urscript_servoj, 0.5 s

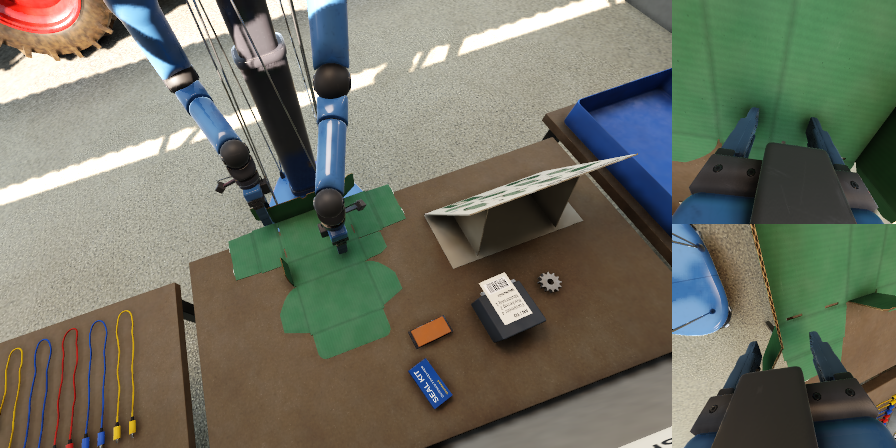R joints -17 -22 109 -5 -68 -72, 357 -151 863, 34 1 -94, 94 0 34, 70. L joints -22 21 55 0 -76 -67, 504 39 815, 0 0 -100, -100 -1 0, 69. Torso joints 811. Base. Camera 912 1 1717, -45 5 -89, 31 94 -11
servoj([-0.2976, -0.3827, 1.9063, -0.0949, -1.1947, -1.2567]) # right
rq_move(65) # right
servoj([-0.3913, 0.3610, 0.9683, 0.0006, -1.3318, -1.1663]) # left
rq_move(67) # left
set_torso([0.811])
set_base([0.000, 0.000, 0.0000])

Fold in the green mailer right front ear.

servoj([-0.1787, -0.3410, 1.8379, -0.0360, -1.2602, -1.3899]) # right
servoj([-0.3909, 0.3711, 0.9182, 0.0004, -1.2939, -1.1674]) # left
rq_move(65) # left
set_base([0.000, 0.000, 0.0006])
